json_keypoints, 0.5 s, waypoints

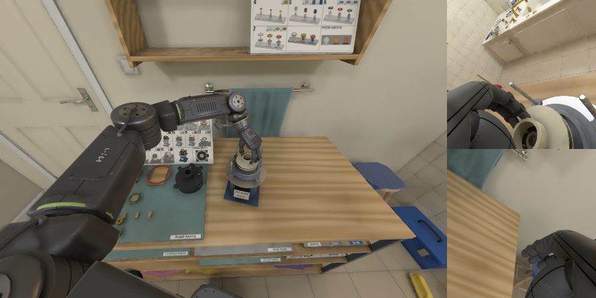R 419 -385 383, 0 0 -100, 100 0 0, 81, tips 13 -10 103, 18 89 104, 3 90 105, -11 90 102, -24 88 86. L 538 61 209, 0 0 -100, 47 88 0, 33, tips 13 -16 104, 20 -62 106, 5 -63 105, -9 -36 47, -19 -35 43. Base. Head 18 42. Camera 133 24 610, 71 23 -67, 31 -95 0
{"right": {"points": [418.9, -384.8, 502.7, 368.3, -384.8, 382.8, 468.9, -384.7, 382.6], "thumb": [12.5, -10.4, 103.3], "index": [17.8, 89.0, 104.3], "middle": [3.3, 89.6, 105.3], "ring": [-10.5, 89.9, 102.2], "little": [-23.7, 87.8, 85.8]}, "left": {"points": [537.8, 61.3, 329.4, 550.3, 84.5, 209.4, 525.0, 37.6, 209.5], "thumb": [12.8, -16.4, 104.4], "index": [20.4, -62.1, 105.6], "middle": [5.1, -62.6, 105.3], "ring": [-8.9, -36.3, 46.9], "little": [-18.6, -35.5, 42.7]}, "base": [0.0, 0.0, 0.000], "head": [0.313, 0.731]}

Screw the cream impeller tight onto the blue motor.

{"right": {"points": [418.9, -385.0, 502.5, 368.5, -385.0, 382.5, 469.1, -384.9, 382.4]}, "left": {"points": [538.0, 60.8, 329.6, 553.3, 89.1, 209.6, 522.4, 32.3, 209.6], "thumb": [12.3, -10.3, 104.7], "index": [20.3, -67.8, 105.5], "middle": [5.0, -66.9, 105.4], "ring": [-8.6, -36.0, 47.0], "little": [-18.2, -34.9, 43.0]}, "base": [0.0, -0.1, -0.001]}
